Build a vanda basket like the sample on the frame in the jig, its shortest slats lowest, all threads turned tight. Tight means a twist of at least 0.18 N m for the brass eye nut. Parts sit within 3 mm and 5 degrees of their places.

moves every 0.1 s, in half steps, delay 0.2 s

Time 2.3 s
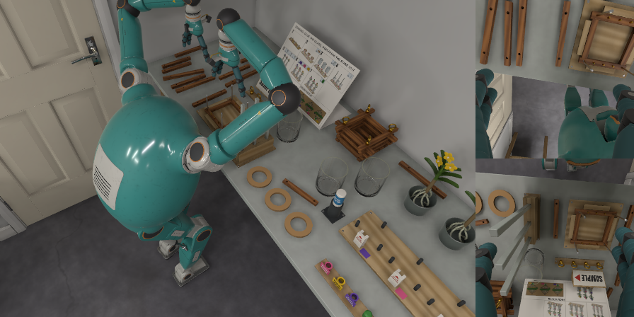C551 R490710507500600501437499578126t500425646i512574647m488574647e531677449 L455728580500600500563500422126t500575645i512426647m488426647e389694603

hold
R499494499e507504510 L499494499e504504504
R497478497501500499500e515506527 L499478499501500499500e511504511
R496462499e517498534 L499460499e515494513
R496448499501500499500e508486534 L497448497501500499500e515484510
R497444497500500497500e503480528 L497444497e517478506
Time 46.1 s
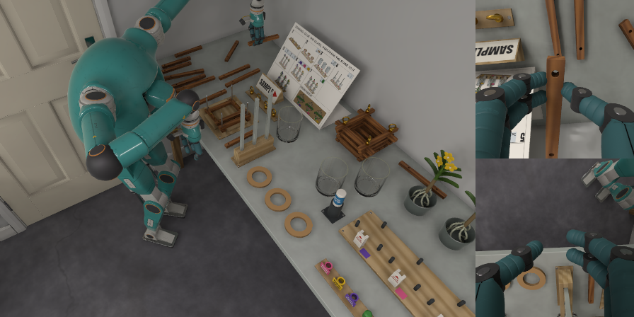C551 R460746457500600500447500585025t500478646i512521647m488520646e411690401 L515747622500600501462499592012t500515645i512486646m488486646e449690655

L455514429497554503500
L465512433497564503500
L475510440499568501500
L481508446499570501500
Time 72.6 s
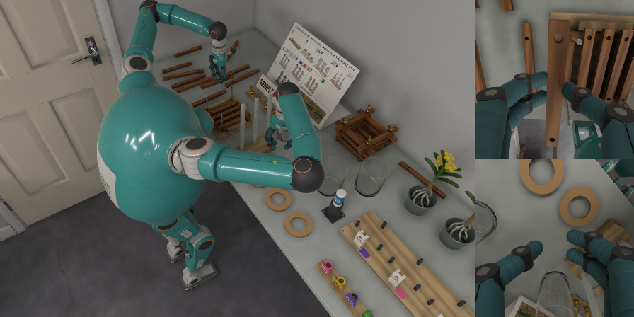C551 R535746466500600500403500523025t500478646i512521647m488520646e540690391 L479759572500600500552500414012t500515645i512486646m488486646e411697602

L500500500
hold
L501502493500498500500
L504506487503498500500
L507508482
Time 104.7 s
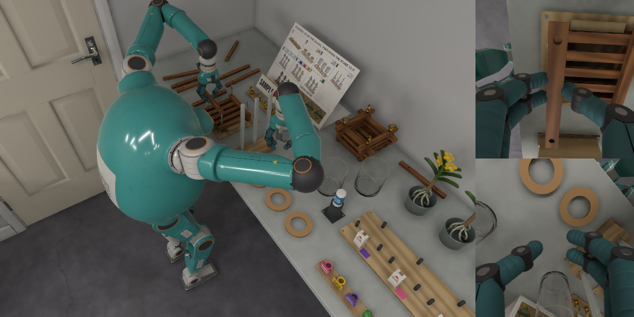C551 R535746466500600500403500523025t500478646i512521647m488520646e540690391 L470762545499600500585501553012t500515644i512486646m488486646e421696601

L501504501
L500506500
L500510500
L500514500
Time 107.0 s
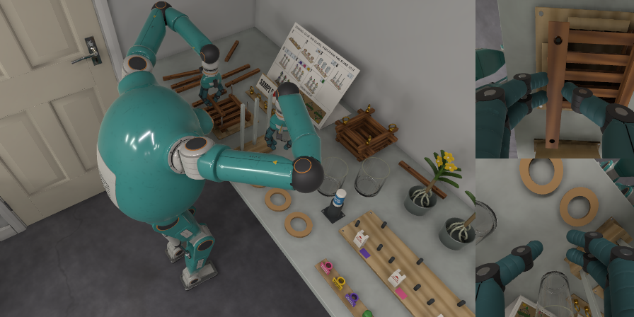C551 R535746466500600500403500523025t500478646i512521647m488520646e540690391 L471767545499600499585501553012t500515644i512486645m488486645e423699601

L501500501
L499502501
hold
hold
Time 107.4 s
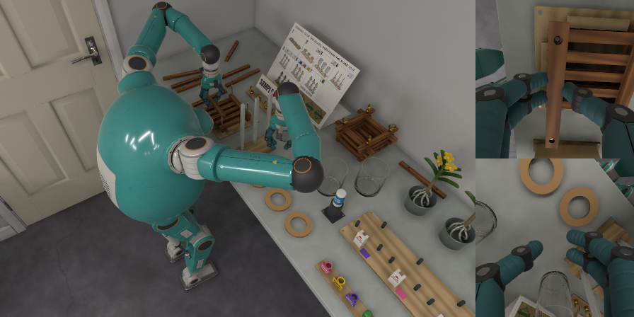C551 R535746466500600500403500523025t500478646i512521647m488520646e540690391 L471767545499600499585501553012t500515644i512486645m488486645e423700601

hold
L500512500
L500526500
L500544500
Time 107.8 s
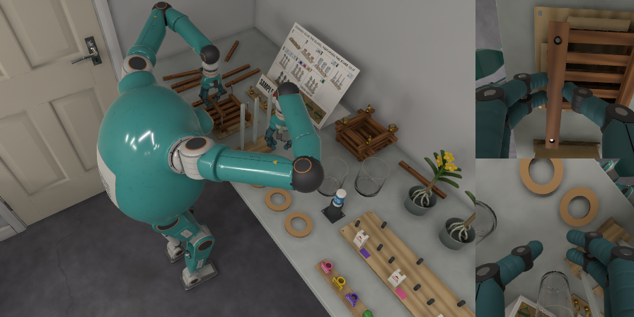C551 R535746466500600500403500523025t500478646i512521647m488520646e540690391 L471768545499600500585501553012t500515644i512486645m488486645e423700601

L500556500
L500556500e510526501
L500548500e508522500
L500534500
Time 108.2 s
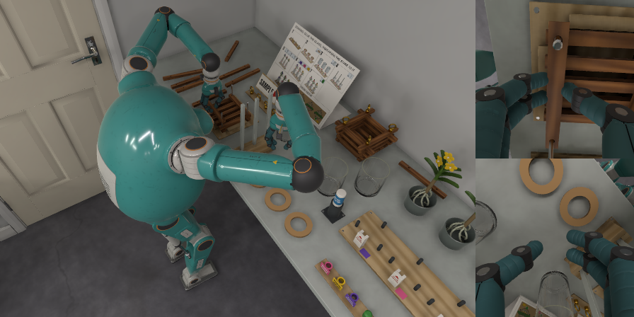C551 R535746466500600500403500523025t500478646i512521647m488520646e540690391 L471779545499600499585501553012t500515644i512486645m488486645e425706602

L499522501500500500500
hold
hold
hold
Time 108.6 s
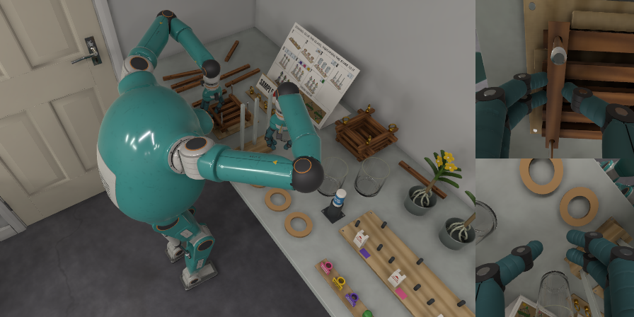C551 R535746466500600500403500523025t500478646i512521647m488520646e540690391 L471783545499600499585501553012t500515644i512486645m488486645e425709602

hold
Lt500488496i500510497m500511496
Lt500500499i500501500m500501500
Lt500501500i500499500m500499500
L500506500t500502500i500497500m500497500
Lt500502500i500497500m500497500
hold
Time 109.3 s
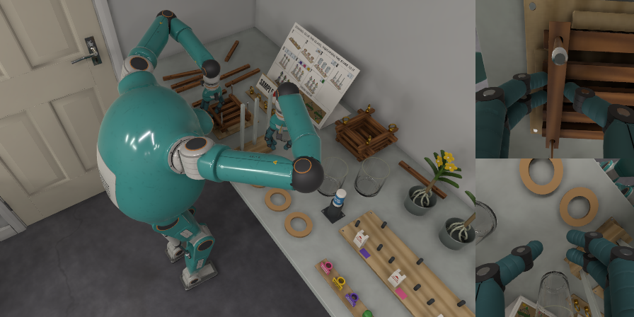C551 R535746466500600500403500523025t500478646i512521647m488520646e540690391 L471784545499600499585501553016t500518645i512485645m488485645e425709602

Li500497501m500497501
Li500497501m500497501
L500502500i500496501m500496501
L500500500
Lm500496502
Li500496501m500499501
L500494500m500501500
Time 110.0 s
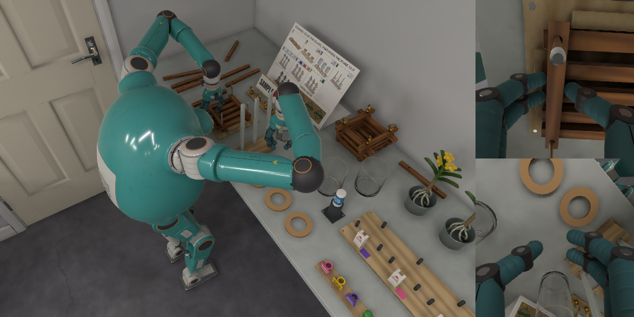C551 R535746466500600500403500523025t500478646i512521647m488520646e540690391 L471784546499600499585502553020t500519644i512483645m488481646e425709602

L500482500501500499500t500501500m500500499
L500460500t500502501m500499500
L499436499501500499500
L500416500t500502501i500499501m500498501
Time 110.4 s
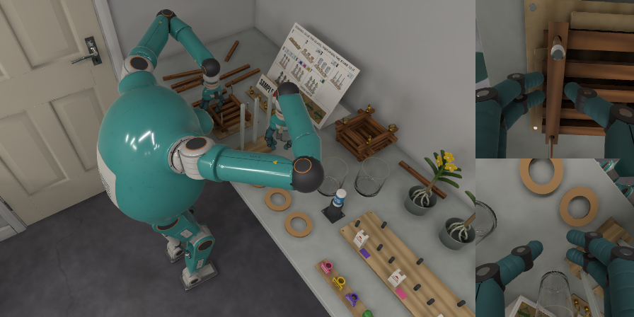C551 R535746466500600500403500523025t500478646i512521647m488520646e540690391 L471779545499600500585501553023t500520645i512480646m488481646e425707602

L499404501500502500500
L494408506500508500500e475444494
L487430513500516500500
L477460522499524501500
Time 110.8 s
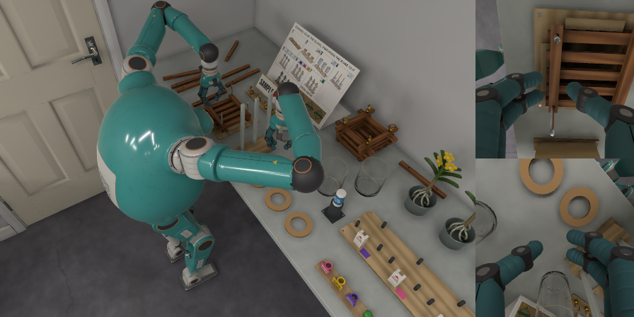C551 R535746466500600500403500523025t500478646i512521647m488520646e540690391 L470760546500600501586499550026t500522646i512479647m488479647e420695601

L469486534499534501500
L460506542500544500500
L452524551500554500500
L456534558501562501500
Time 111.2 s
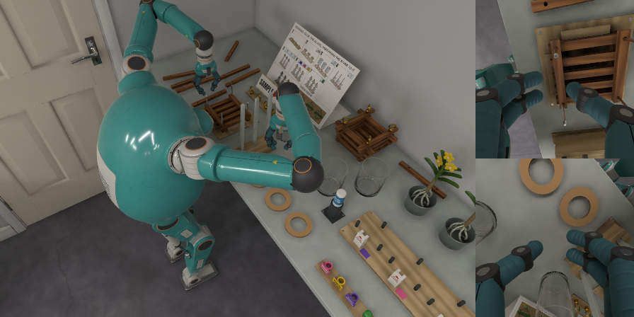C551 R535746466500600500403500523025t500478646i512521647m488520646e540690391 L464756553501600500596499527026t500522646i512479647m488479647e407693601

L466538562501566501500
L483540562500568500500
L501540564500570500500
L522538562501568501500
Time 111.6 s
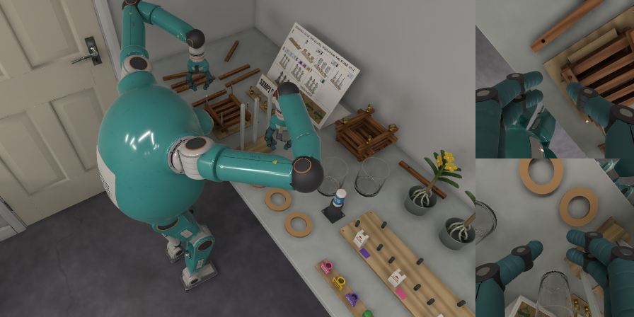C551 R535746466500600500403500523025t500478646i512521647m488520646e540690391 L457763566500600500598500480026t500522646i512479647m488479647e392695600

L541538561501566501500e525516509
L548538554500562500500
L546536547500554500500
L538542538500544500500
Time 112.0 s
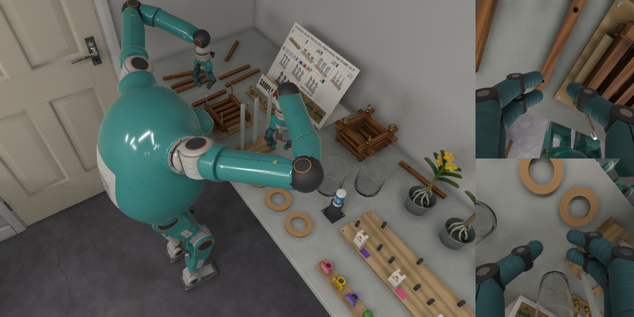C551 R535746466500600500403500523025t500478646i512521647m488520646e540690391 L464772578500600500577500436026t500522646i512479647m488479647e395699602

L529548530501534499500
L518546519501522499500
L508538509501510499500
L503524503
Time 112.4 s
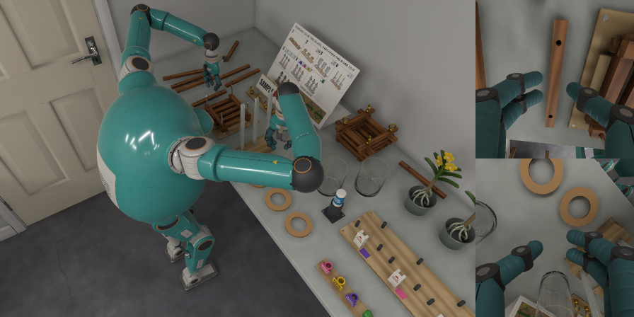C551 R535746466500600500403500523025t500478646i512521647m488520646e540690391 L471781585500600500558500418026t500522646i512479647m488479647e401704603

hold
L500500500500500500500
hold
hold
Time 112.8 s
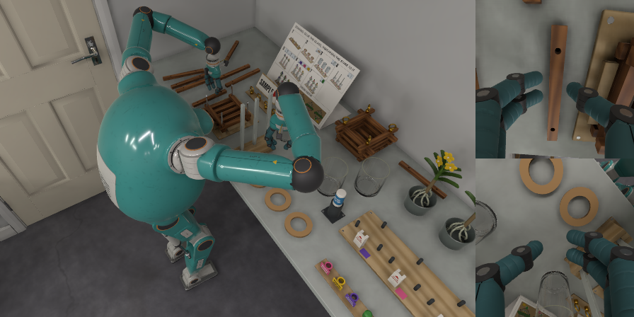C551 R535746466500600500403500523025t500478646i512521647m488520646e540690391 L472784585500600500557500418026t500522646i512479647m488479647e402706604

L492508494
L485516487
L483528486
L487534490
L493532496500502500500
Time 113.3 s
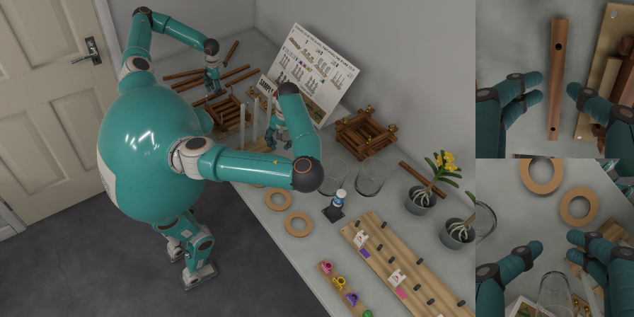C551 R535746466500600500403500523025t500478646i512521647m488520646e540690391 L469786584500600500557500418026t500522646i512479647m488479647e401707604

L499520499
L500510500
hold
hold
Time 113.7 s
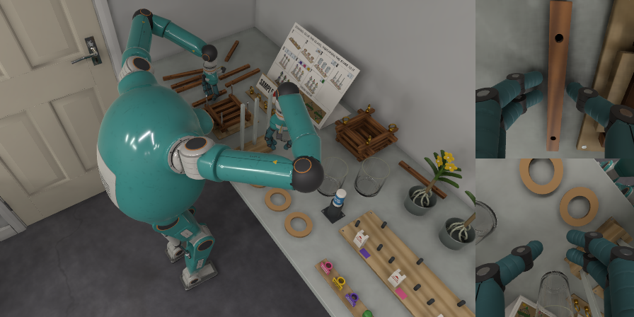C551 R535746466500600500403500523025t500478646i512521647m488520646e540690391 L468792583500600500556500417025t500521645i512479647m488479647e401709604

Lt500495500i500505500m500505500
hold
Li500505500m500505500
Lt500495500i500506500m500505500
Lt500495500i500505500m500505500
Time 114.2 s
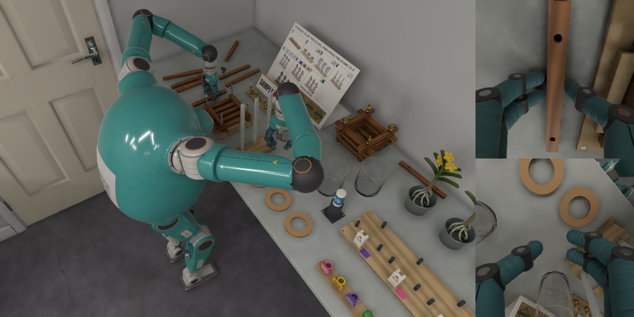C551 R535746466500600500403500523025t500478646i512521647m488520646e540690391 L468792583500600500556500417019t500518646i512482647m488483647e401709604

Lt500499500i500506500m500501500
Lt500490496i500507497m500507497
Lt500480490i500514493m500515493
Lt500472485i500520490m500521490
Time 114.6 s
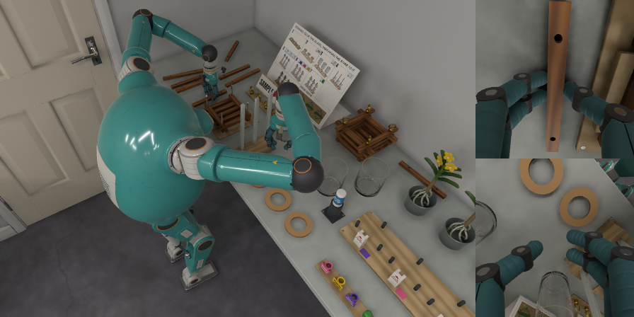C551 R535746466500600500403500523025t500478646i512521647m488520646e540690391 L468792583500600500556500417015t500518646i512485647m488485647e401709604

hold
hold
Li500520491
hold
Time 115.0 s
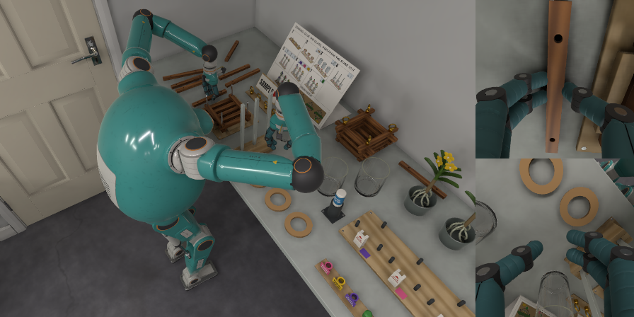C551 R535746466500600500403500523025t500478646i512521647m488520646e540690391 L468792583500600500556500417012t500515645i512486646m488486646e401709604

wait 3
L499496501
L500484500
L500460500
L500434500
L503412497e489458494
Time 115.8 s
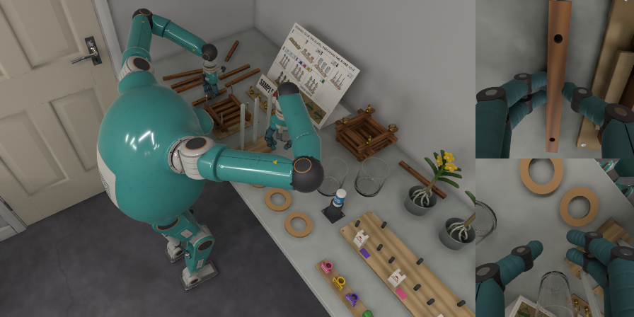C551 R535746466500600500403500523025t500478646i512521647m488520646e540690391 L468786583500600500556500417012t500515645i512486646m488486646e400707604

L507398493e493454493
L519400476
L537418449
L553442425499502501500
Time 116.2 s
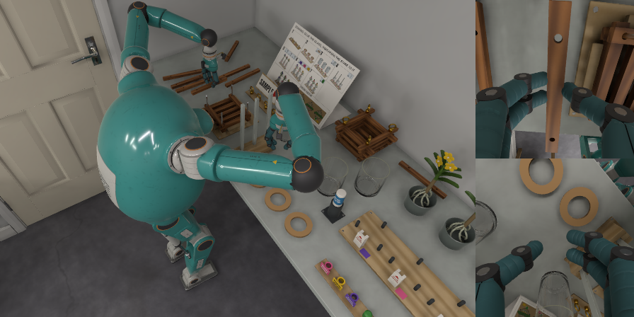C551 R535745466500600500403500523025t500478646i512521647m488520646e540689391 L470767581501600501556500417012t500515645i512486646m488486646e399698602

L564462414499504501500
L569478407500504500500
L569486404500504500500e615502482
L563492410e606496474
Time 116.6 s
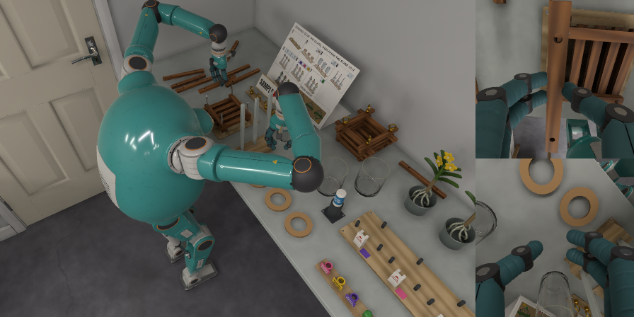C551 R535746466500600500403500523025t500478646i512521647m488520646e540690391 L482758563500600500554500416012t500515645i512486646m488486646e419699602

L556498423500502500500
L543504441
L524514465499502499500
L511512483
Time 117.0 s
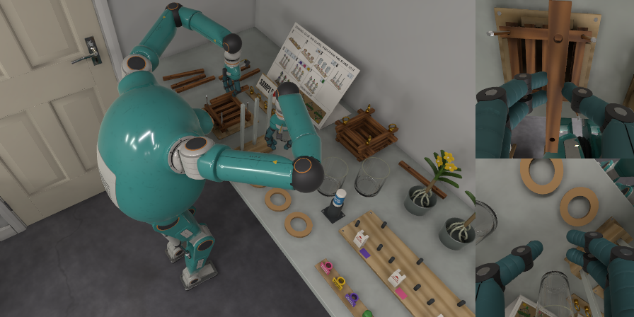C551 R535746466500600500403500523025t500478646i512521647m488520646e540690391 L494758546499600501553501415012t500515645i512486646m488486646e439699596

hold
hold
hold
L503504494
L506506489501500501500
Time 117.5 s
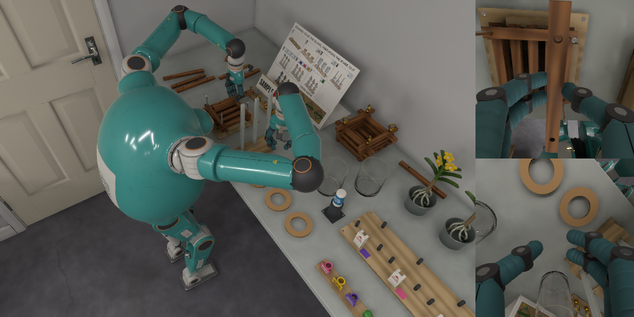C551 R535746466500600500403500523025t500478646i512521647m488520646e540690391 L496759544500600500552500415012t500515645i512486646m488486646e441700595

L506508483
L509510480503500500500
L507512484
L503510489501500501500
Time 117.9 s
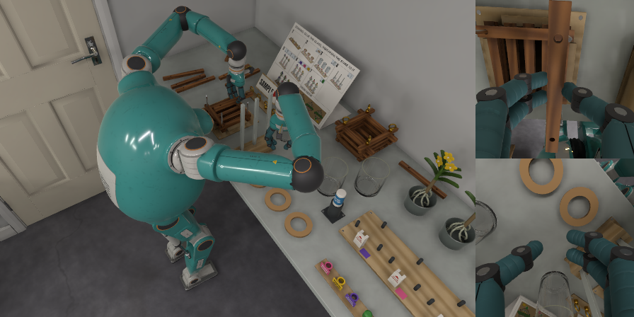C551 R535746466500600500403500523025t500478646i512521647m488520646e540690391 L497760541500600501552501415012t500515645i512486646m488486646e445701593

L501508496
L501504499
L500506500
L500510500
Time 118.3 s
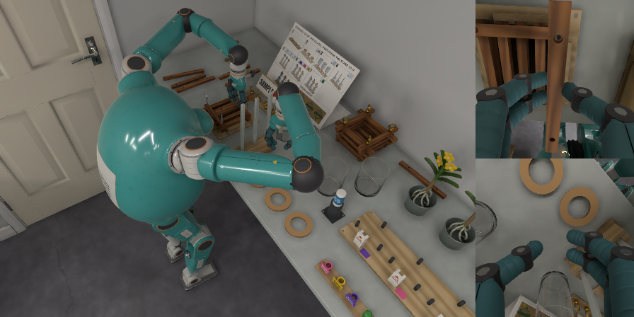C551 R535746466500600500403500523025t500478646i512521647m488520646e540690391 L498762539499600502552502415012t500515645i512486646m488486646e447701592

L500514500
L500514500
L500514500t500475487
L500512500
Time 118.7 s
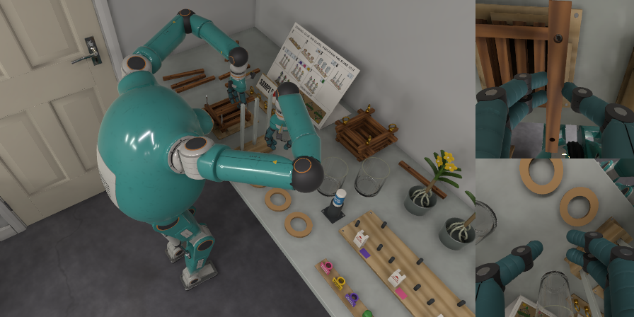C551 R535746466500600500403500523025t500478646i512521647m488520646e540690391 L498765539499600502552502415012t500515645i512486646m488486646e447703592

hold
hold
hold
L500508500
